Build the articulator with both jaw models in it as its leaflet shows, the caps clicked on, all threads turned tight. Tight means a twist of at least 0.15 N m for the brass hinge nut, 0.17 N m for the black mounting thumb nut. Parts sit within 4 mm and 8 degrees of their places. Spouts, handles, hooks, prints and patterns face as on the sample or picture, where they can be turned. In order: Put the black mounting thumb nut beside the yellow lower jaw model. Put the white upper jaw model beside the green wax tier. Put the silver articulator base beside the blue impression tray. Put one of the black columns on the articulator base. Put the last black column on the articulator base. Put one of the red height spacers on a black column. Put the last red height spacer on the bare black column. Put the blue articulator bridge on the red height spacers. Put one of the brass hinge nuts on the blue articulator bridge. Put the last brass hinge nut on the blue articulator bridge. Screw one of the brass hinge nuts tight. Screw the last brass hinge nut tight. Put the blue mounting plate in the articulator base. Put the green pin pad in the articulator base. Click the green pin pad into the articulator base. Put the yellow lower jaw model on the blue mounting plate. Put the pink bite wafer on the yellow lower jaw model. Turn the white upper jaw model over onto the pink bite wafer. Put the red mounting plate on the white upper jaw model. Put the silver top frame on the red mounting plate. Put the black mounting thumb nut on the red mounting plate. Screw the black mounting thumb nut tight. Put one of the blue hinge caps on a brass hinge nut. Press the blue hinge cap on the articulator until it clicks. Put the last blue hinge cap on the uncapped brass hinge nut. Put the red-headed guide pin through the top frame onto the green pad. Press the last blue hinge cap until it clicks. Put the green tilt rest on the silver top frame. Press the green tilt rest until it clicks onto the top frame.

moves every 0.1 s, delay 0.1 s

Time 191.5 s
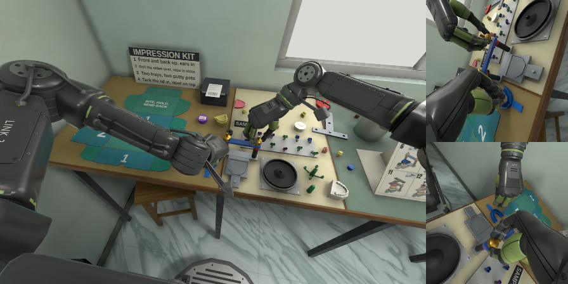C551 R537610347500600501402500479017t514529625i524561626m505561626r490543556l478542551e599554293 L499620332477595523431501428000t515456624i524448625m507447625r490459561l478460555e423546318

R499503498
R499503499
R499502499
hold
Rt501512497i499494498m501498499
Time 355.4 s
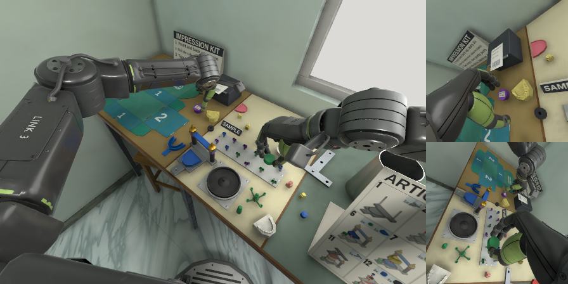C551 R535588315500600500446500584019t515529624i524563626m506563625r489543556l478541551e621551273 L492611393476597507479501402063t515492625i524414626m507414625r490460566l478460559e437546322

hold
R499499499
hold
L500499498
B502503505
B509511518
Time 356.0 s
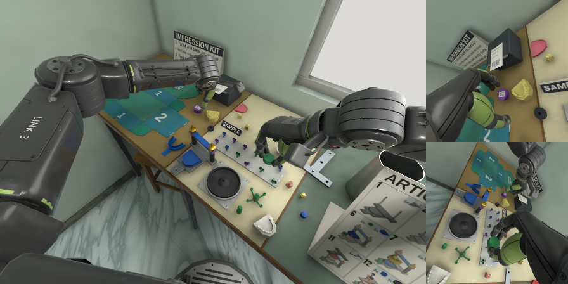C551 R535588315500600500446500584019t515529624i524563626m506563625r489543556l478541551e620551274 L492611393476597507479501402063t515492625i524414626m507414625r490460566l478460559e436546322

B518521535
B525531550
B529537559
B530538561
B527533554
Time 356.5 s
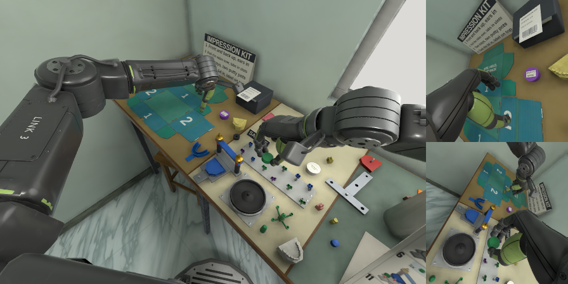C551 R534588316500600500446500584019t515529624i524563626m506563625r489543556l478541551e619551274 L491612394475597506479501402063t515492625i524414626m507414625r490460566l478460559e436547322

L503495494 B520525541
B511514523
hold
hold
hold
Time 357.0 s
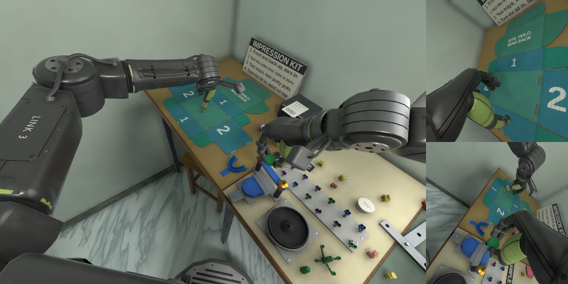C551 R536587314500600500446500584019t515529624i524563626m506563625r489543556l478541551e623551271 L493611392476597507479502402063t515492625i524414626m507414625r490460566l478460559e439546321

hold
hold
hold
hold
hold
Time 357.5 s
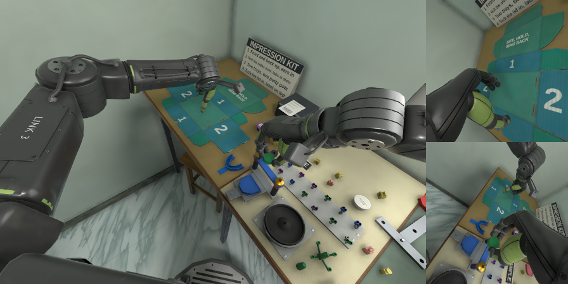C551 R535588315500600500446500584019t515529624i524563626m506563625r489543556l478541551e621551273 L492612393476597506479501402063t515492625i524414626m507414625r490460566l478460559e437547322

hold
hold
R496505499500499500500
R491513498500498500500
R485523496500497500500
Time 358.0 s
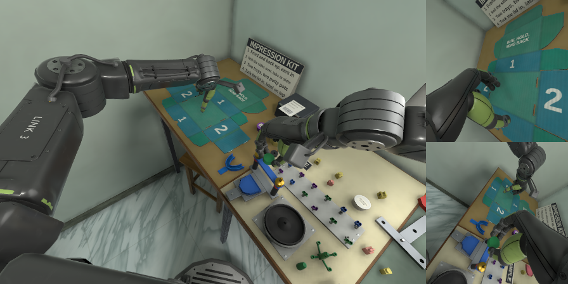C551 R534589315500600500445500584019t515529624i524563626m506563625r489543556l478541551e620553274 L492611394476597507479501402063t515492625i524414626m507414625r490460566l478460559e437546322

R481531495500496500500
R478538494500495500500
R476541495501494500500
R476541495501494500500
R478539494500495500500
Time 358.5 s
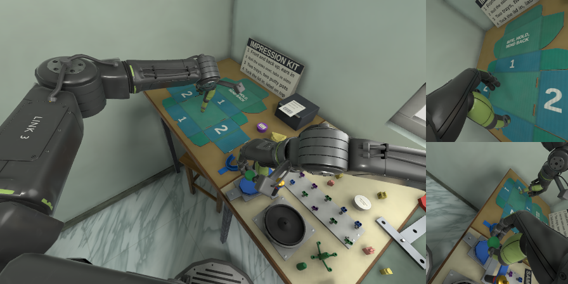C551 R523609313500600500438500578019t515529624i524563626m506563625r489543556l478541551e612567279 L492611393476597507479501402063t515492625i524414626m507414625r490460566l478460559e437546322

R483534495500496500500e488519505
R489528497501497500500
R495518498
R498510498
R500504499
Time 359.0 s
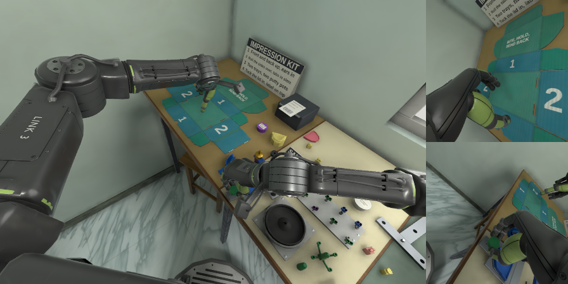C551 R517624311501600500434500575019t515529624i524563626m506563625r489543556l478541551e608574280 L492611393476597507479501402063t515492625i524414626m507414625r490460566l478460559e437546322

hold
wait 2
R499499499
R498501500500500501500
R498503500
R499503500
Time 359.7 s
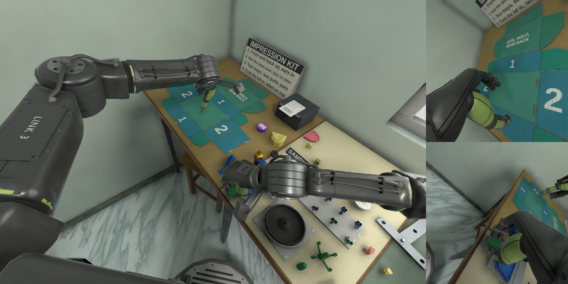C551 R516626311500600500434500575019t515529624i524563626m506563625r489543556l478541551e608575280 L492611393476597507479501402063t515492625i524414626m507414625r490460566l478460559e437546322

R499503499
R500504499
R500504499t500511498i499494498
R500504499
R500503499
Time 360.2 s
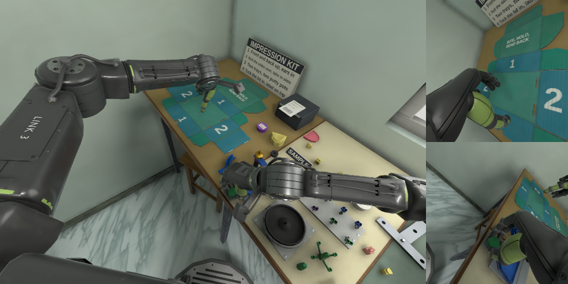C551 R516628312500600500434500575019t515528624i524563625m506563625r489543556l478541551e608577279 L492611393476597507479501402063t515492625i524414626m507414625r490460566l478460559e437546322

hold
hold
Rt501506499i499497499m500497499
Rt500499500i500499500m500499500
Rt500498500i500502500m500502500
Rt500496500i500504500m500505500
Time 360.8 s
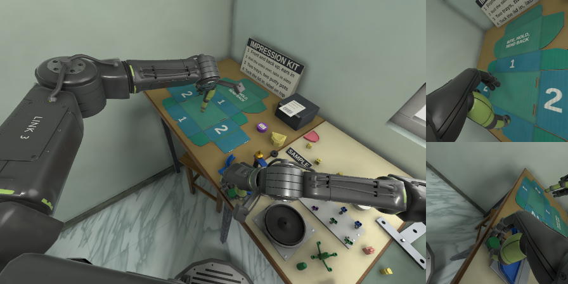C551 R516629312500600500434500575021t514527625i524563625m506564626r489543556l478541551e608577279 L492611393476597507479501402063t515492625i524414626m507414625r490460566l478460559e437546322

Rt500495500i500507500m500507500r500499502l500499502
Rt501496500i500507500r500498506l500499504
Rt501499500i500504500r500499504l500499503
Rr500499503l501499505
R499497499r500499505
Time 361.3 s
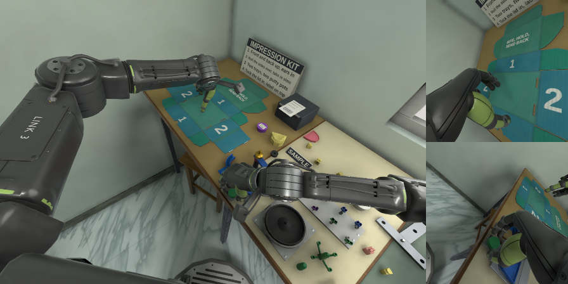C551 R516629312500600500434500575033t515522625i524570625m506571626r490541560l478540554e608577279 L492611393476597506479501402063t515492625i524414626m507414625r490460566l478460559e437546322

R499495499m500499500l501499504
R500493499r500500504
R500492499
R500494499
Rl500500501
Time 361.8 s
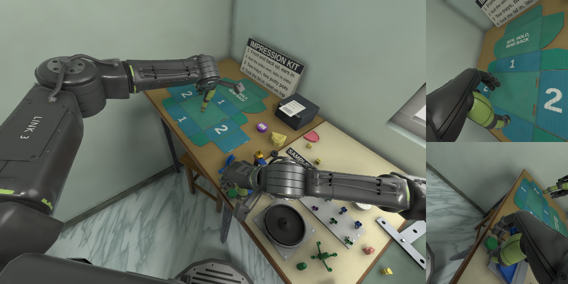C551 R516626312500600500434500575032t515523625i524570625m506570626r490540565l478539559e608576280 L492611393476597507479501402063t515492625i524414626m507414625r490460566l478460559e437546322

hold
Rt500507500i499495500m500494500
hold
Rt500507500i500495500m500494500l501500500
Rt500506500i500495500m500494500
Rt500506500i500495500m500494500
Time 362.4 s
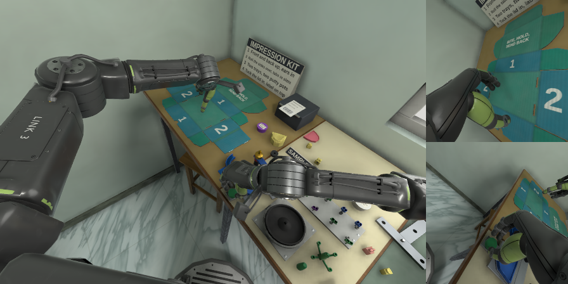C551 R516626312500600500434500575020t515529625i523566625m506564626r490540566l478539560e608576280 L492611393476597507479501402063t515492625i524414626m507414625r490460566l478460559e437546322

Rt500506499i500495500m500494499
Rt500506499i500495500m500499499
R500499499t500506499i500495500
Rt500501500i500495500
Ri500495500
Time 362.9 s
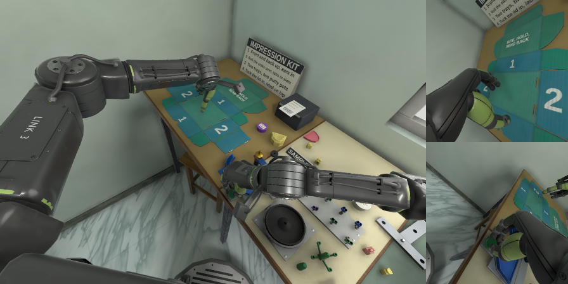C551 R516626312500600500434500575009t515536625i524558626m506561626r490540566l479539560e608576280 L492611393476597506479501402063t515492625i524414626m507414625r490460566l478460559e437546322

Rt501506498i499497499m500497499
Rt502518494i498492497m500492497r500500498l500500498
Rt503524490i498490495m499490495r500500497
Rt502520493i498491496m499494497l501500497
Rt503515495i498491496m500499500r500500497l501501497
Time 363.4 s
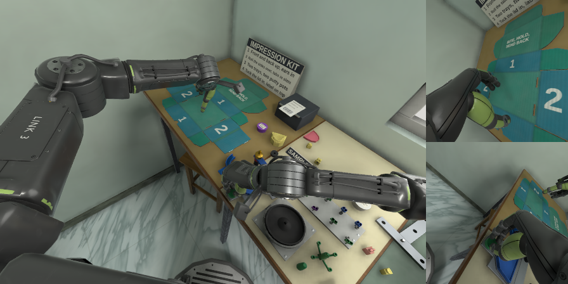C551 R516626312500600500434500575001t513539624i525559626m506552622r490540564l479539558e608576280 L492611393476597507479501402063t515492625i524414626m507414625r490460566l478460559e437546322

Rt504511496m500502501r500500497
R499498500l500500498
Rr500500497l500500498
hold
Rr500501497l500501498
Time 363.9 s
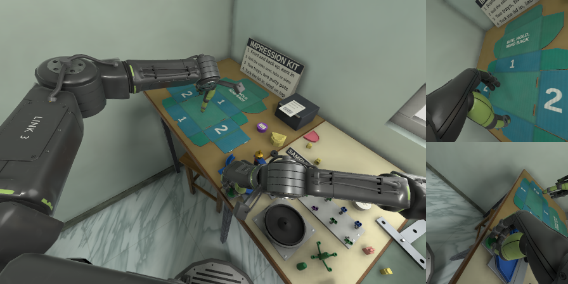C551 R516626312500600500434500575002t513539624i525560626m506554622r490540560l479540554e608576280 L492611393476597506479501402063t515492625i524414626m507414625r490460566l478460559e437546322

hold
R500499500r500501498l500501498
hold
R500500500
R500502499r500501499l500501499
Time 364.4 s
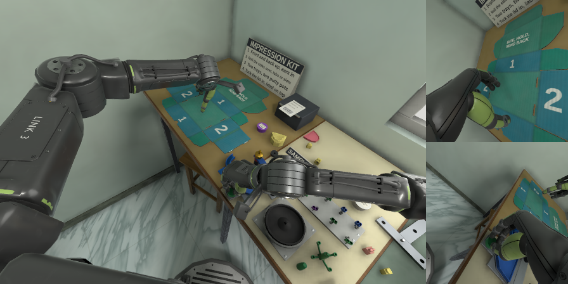C551 R516626312500600500434500575002t513539624i525560626m506554622r490541557l478541552e608576280 L492611393476597507479501402063t515492625i524414626m507414625r490460566l478460559e437546322

R500504499t503514495m500499500
R500505499t503512496m500500501r500502499
Rt503516494i497489496m500499500
Rt504519493i497488496m500498499
Rt505522491i497486495m500496498
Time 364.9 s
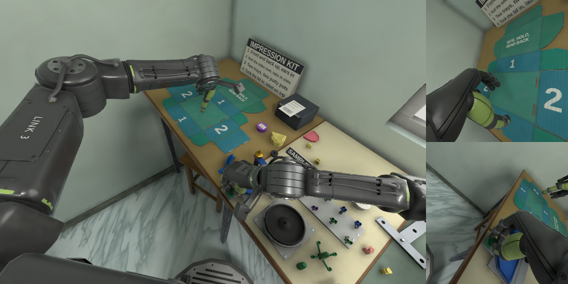C551 R516627312499600501434499575002t513539624i524559626m506553623r490543556l478542551e608576280 L492611394476597507479501402063t515492625i524414626m507414625r490460566l478460559e437546323

Rt505524489i497485494m500496497
Rt506528486i496482493m500495497
R501506499
R501507500
R501509500
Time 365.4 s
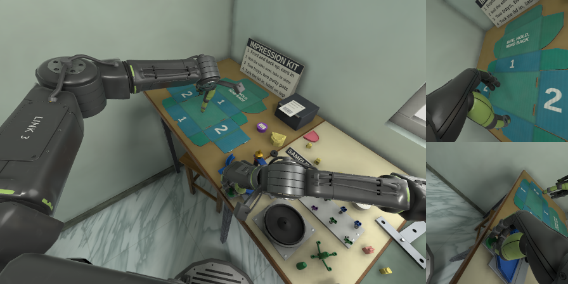C551 R516627312499600501433499575000t512540623i525560626m506550621r490543556l478542551e608576280 L492611394476597507479501402063t515492625i524414626m507414625r490460566l478460559e437547323

R502510500
hold
hold
R502511501
R503513502
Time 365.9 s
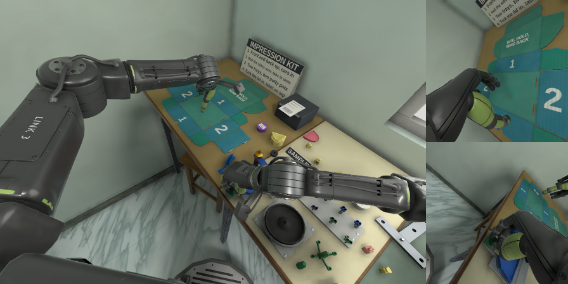C551 R516627312498600501433498574000t512540623i525560626m506550621r490543556l478542551e609576280 L492611394476597507479501402063t515492625i524414626m507414625r490460566l478460559e438547323

R503514502
R504515502
R504515501
R504515501
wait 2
Li500499500m500501500
Lt500505500i498494500m499512496
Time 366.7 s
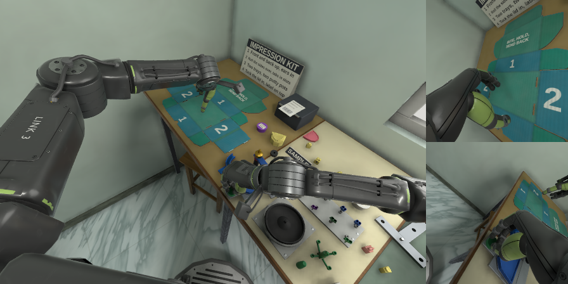C550 R516627313497600502433497574000t512539624i525558626m506549620r490543556l478542551e609577280 L492611394476597507479502402063t515492625i524414626m507414625r490460566l478460559e438547324

Lt500512500i495487500m498533479
Lt500517499i494485499m499539461
Lt500515498i494487498m501528459
Li496493498
Lm501503489
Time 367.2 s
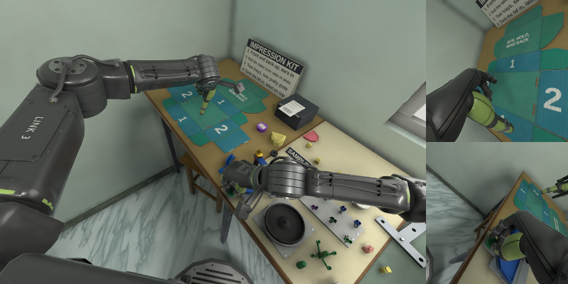C550 R516627313497600502433497574000t512539624i525558626m506549620r490543556l478542551e609577280 L492611394476597507479502402067t515509624i518398625m505454589r490460566l478460559e438547324

Lm500501494
Lm500500495
hold
hold
hold
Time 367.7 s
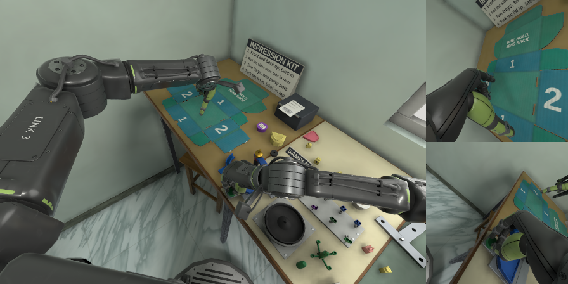C550 R516627313497600502433497574000t512539624i525558626m506549620r490543556l478542551e609577280 L492611394476597507479502402071t515512623i516395624m506457574r490460566l478460559e438547323

R502503500
R501491500
R504479502500499498500e502483506
R509470501500498499500t503520489i498490495
R519466504500496499500t502507496i499500499m500504501r500499502l500499501
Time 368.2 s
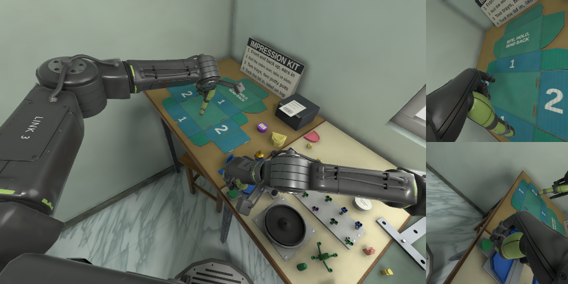C551 R518620313500600500433499574000t515547621i523552624m506552621r490543556l478542551e610571280 L492612393476597506479501402071t515512623i516395624m506457574r490460566l478460559e437546322

R528465509500494499500t500481503i502518502m500519504r500498506l501498505
R533467514500493500500t500463504i501525502m500531504
R535472518499493500500t500461504i502527501m500528503r500498508
R535481525499493499500t500475501i500519500l500500502
R534489531500492499500r500499503l500500502
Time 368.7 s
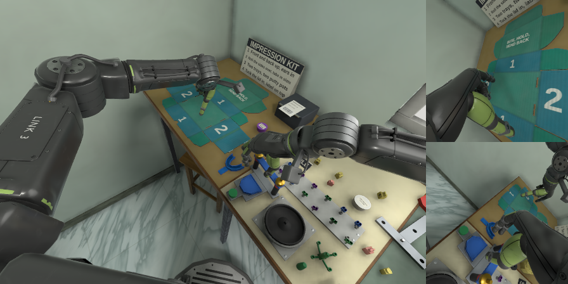C551 R534605321500600500425500566052t515513625i525579626m506583626r490540564l479540556e620559273 L492611394476597507479501402071t515512623i516395624m506457574r490460566l478460559e437546322

R533494535500492500500r500500501
R532497537500493500500l500500502
R531501538500493499500
R530504538500492499500
R525509539501492499500l501499501e486504518
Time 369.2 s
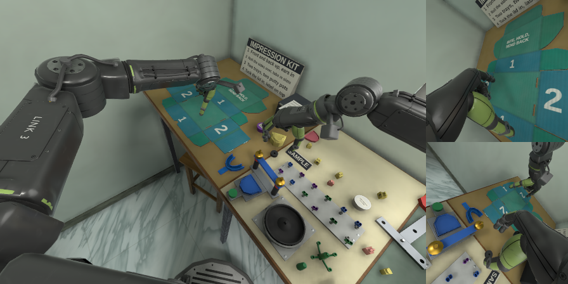C551 R552603342501600499417501555063t515508624i524585626m506586626r490540566l478540558e621557272 L492611393476597507479501402071t515512623i516395624m506457574r490460566l478460559e437546322

R520515540501492499500
R515520540501493498500
R512524538501493499500
R509523530501495499500
R506522520501497499500
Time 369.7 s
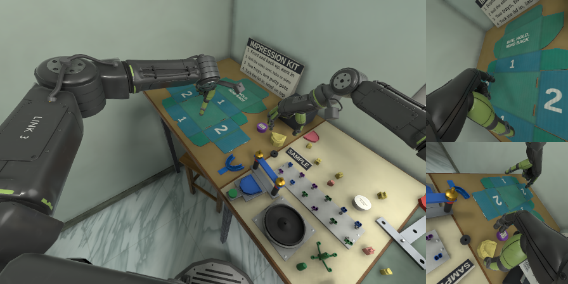C551 R562614363502600500410502543063t515508624i524585626m506586626r490540566l479539559e609562283 L492611393476597507479501402071t515512623i516395624m506457574r490460566l478460559e437546322

R503516510501498499500
R501510502
R501503499
hold
hold
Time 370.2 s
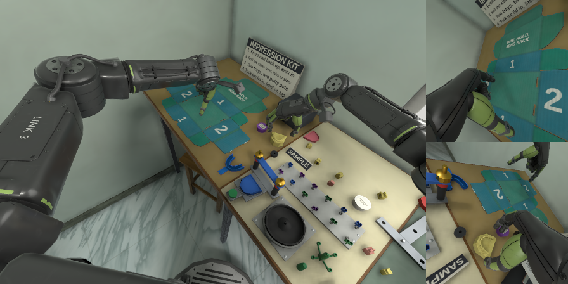C551 R563620367503600500409503541063t515508624i524585626m506586626r490540566l479539559e603565288 L492611393476597507479501402071t515512623i516395624m506457574r490460566l478460559e437546322

R499499499
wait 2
R499503498500500501500
R499508498
R499514499500499501500
R499517499500499502500
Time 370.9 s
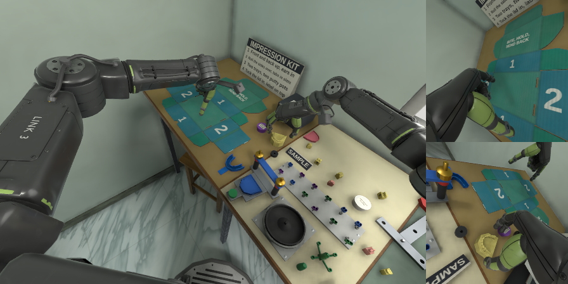C551 R563623367502600500409502540063t515508624i524585626m506586626r490540566l479539559e603567288 L492611393476597507479501402071t515512623i516395624m506457574r490460566l478460559e437546322

R499516499
R499512499
R499507499
R500503498
R500501498
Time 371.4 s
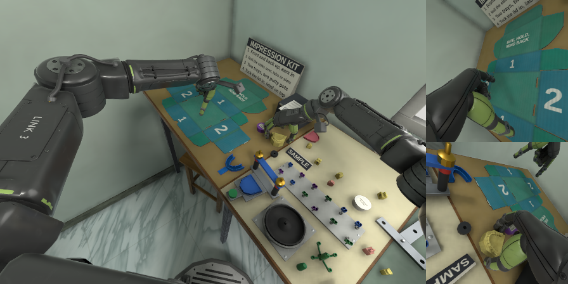C551 R563630367500600500408500540063t515508624i524585626m506586626r490540566l479539559e600571288 L492611393476597507479501402071t515512623i516395624m506457574r490460566l478460559e437546322

hold
hold
R499498499t500505500i500496500m500495500
hold
Rt500505500i500496500m500495500
Rt500504500i500495500m500495500
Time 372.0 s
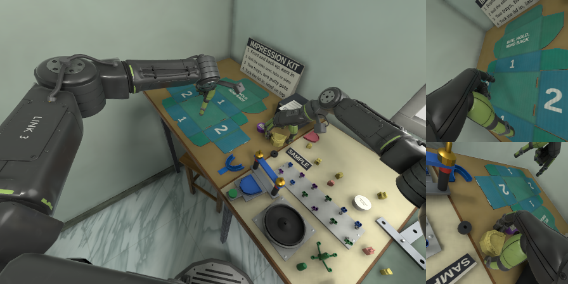C551 R563631367500600500408500540056t515511624i524583626m506582626r490540566l479539559e600571288 L492611393476597507479501402071t515512623i516395624m506457574r490460566l478460559e437546322

Rt500504500i500495500m500495500
Rt500504500i500495500m500494500
Rt500499500i500494500m500500499
Ri500494500
Rt500501500i500499500m500499500
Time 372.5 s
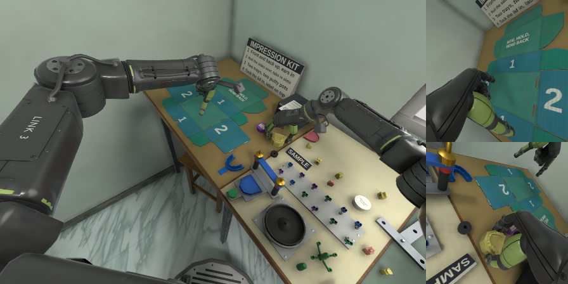C551 R563631367500600500408500540048t515513625i524576626m506578626r490540566l479539559e600571288 L492611393476597507479501402071t515512623i516395624m506457574r490460566l478460559e437546322

Rt500507499i499499499m500496499
Rt501512499i499497499m500494499r500501498l500500498
Rt501514499i499495499m500494499r500500497
Ri499494499m500494499l501500497
Rm500493499r500500497
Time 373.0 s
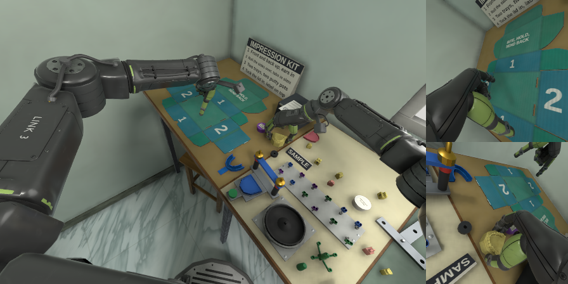C551 R563631367500600500408500540047t515514624i524575625m506577625r490540564l479539558e600571288 L492611393476597507479501402071t515512623i516395624m506457574r490460566l478460559e437546322

Ri500493499r500500497l501501498
Rl500500498
Rt500512498r499500497l500500498
hold
Ri499494499r500501497l500501498
R499497499e499495501 L499497499
R499492499 L499494499
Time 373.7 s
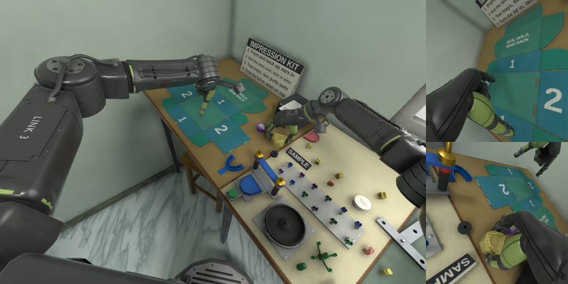C551 R563631367500600500408500540046t515514624i524574625m506577625r490540559l479540554e600571288 L492611393476597507479501402071t515512623i516395624m506457574r490460566l478460559e437546322

R500484498r499501498l500501498 L499490498
R499475498 L500486498
R496469495500501500500 L500485499t500485502i499516502
R492465488500502500500r500502499 L500486499t500483502i499518502
R486464480500503500500 L499490499t500485501i500516501
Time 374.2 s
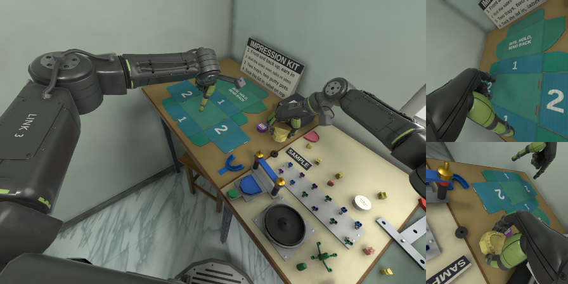C551 R562619366500600500409500541046t515514624i524574625m506577625r490541556l478541551e606564286 L492606393476597507479501402060t515505624i515403625m506457574r490460566l478460559e436543322

R481462474500505500500 L499494498t500491500i500504500
R477462469500506500500e519480486 Lt500496500i500502500
R476462467500506500500 Lt500496500i500505500
R476463467499506500500 Lt500499500i500502500
R476463468499506500500 Lt500497500i500502500r500500499
